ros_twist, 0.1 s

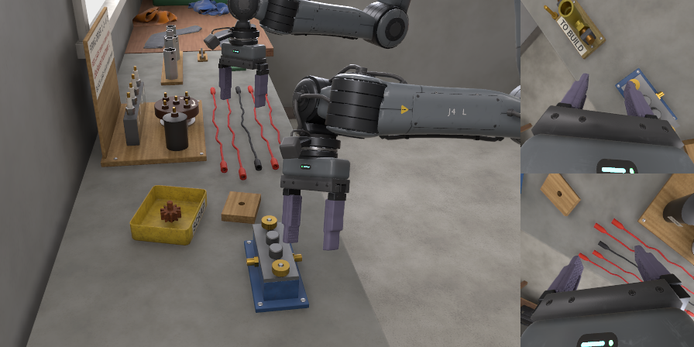R 459 -46 1030, 2 15 -99, 80 -60 -7, 94. L 326 437 995, 5 50 -86, 77 -57 -29, 64. Base. Camera 385 1055 1465, 3 -87 -50, -100 -3 0

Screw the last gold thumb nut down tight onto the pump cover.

right_twist: {linear: {x: 0.000, y: 0.000, z: 0.000}, angular: {x: 0.00, y: 0.00, z: 0.00}}
right_gripper: {position: 0.094}
left_twist: {linear: {x: -0.043, y: 0.013, z: 0.049}, angular: {x: 0.45, y: -0.06, z: 0.00}}
left_gripper: {position: 0.064}
cmd_vel: {linear: {x: 0.000, y: 0.000}, angular: {z: 0.00}}
